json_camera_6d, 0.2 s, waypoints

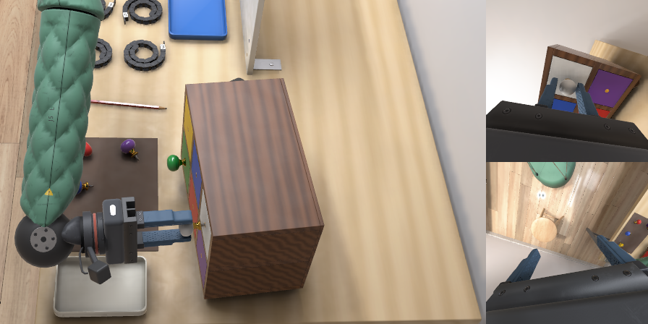R -664 -153 1061, -11 60 80, 78 -44 43, 110. L -92 99 1239, 98 -7 18, -10 64 76, 36. Camera 1222, 10 -60 -80
{"right": {"position": [-0.664, -0.153, 1.061], "rotation": [-0.611, -0.671, 0.420, 0.785, -0.442, 0.435], "gripper": 0.110}, "left": {"position": [-0.092, 0.099, 1.239], "rotation": [0.169, 0.763, -0.624, -0.097, 0.643, 0.760], "gripper": 0.036}}

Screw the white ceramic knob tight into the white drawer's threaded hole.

{"right": {"position": [-0.664, -0.153, 1.061], "rotation": [-0.610, -0.671, 0.422, 0.785, -0.442, 0.434], "gripper": 0.110}, "left": {"position": [-0.091, 0.099, 1.241], "rotation": [0.199, 0.380, -0.903, -0.001, 0.922, 0.387], "gripper": 0.044}}
